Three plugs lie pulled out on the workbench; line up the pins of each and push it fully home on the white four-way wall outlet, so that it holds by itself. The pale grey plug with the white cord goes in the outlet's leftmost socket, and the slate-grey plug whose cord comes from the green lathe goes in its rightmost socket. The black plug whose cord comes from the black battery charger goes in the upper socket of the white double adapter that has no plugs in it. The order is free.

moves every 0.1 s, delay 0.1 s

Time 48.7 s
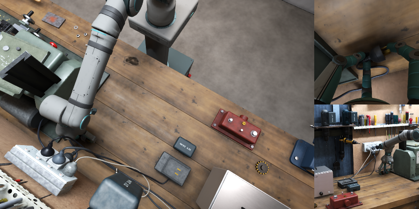C574 R406714274488597481511483402042t500486681i556532679m488508681e473613371

Rm514490492
Rm516488489
Rm516487488
hold
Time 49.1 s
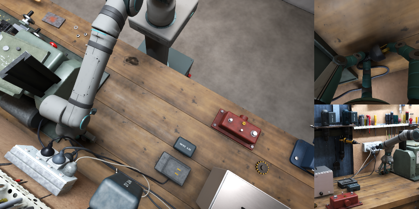C574 R406714274488597481511482402041t500485681i556532679m490506680e473613371

Rm514486489
hold
R500502501500500499500m500499500
R499499501500503494500t500502499
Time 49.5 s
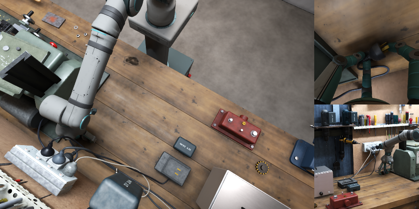C574 R406713274488597481511482402041t500485681i556532679m491506680e473613371

R500496500500506488500
R511495498498506488500
R524496496496506490500m501498499
R530497495495506491500
